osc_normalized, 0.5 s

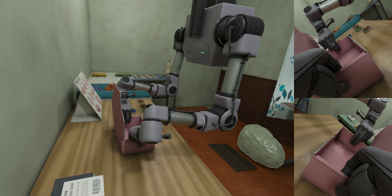R 412 -111 830, 0 14 -99, -5 99 13, 4, tips 13 33 124, 21 51 123, 5 52 122, -12 43 56, -28 41 51. L 398 132 829, 2 -30 -95, -6 95 -30, 4, tips 15 -43 123, 22 -62 125, 5 -62 125, -12 -44 59, -27 -39 53. Base. Camera 564 726 1256, -29 -91 -31, -96 28 6

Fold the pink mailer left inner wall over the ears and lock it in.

[0.000, 0.000, 0.000, 0.000, 0.000, 0.000, 1.00, 0.000, 0.000, 0.000, 0.000, 0.000, 0.000, 0.000, 0.000, 0.000, 0.000, 0.000, 0.000, 0.000, 0.000, 0.000, -0.003, -0.004, -0.012, 0.231, 0.021, 0.001, 1.00, 0.000, 0.000, 0.000, 0.000, 0.000, 0.000, 0.000, 0.000, 0.000, -0.001, -0.002, -0.006, -0.001, -0.003, -0.009, 0.000, 0.000, 0.000]
